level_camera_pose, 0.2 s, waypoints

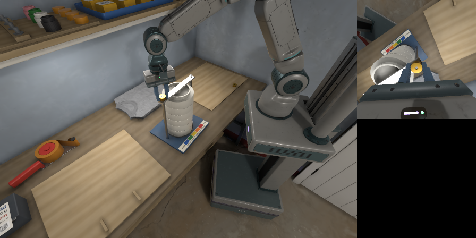R -80 433 542, 1 100 0, -93 0 -38, 29. Base. Camera 736, -2 73 69, 100 3 0
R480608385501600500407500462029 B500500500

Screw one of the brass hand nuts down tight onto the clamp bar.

R480608385501600500401501510000
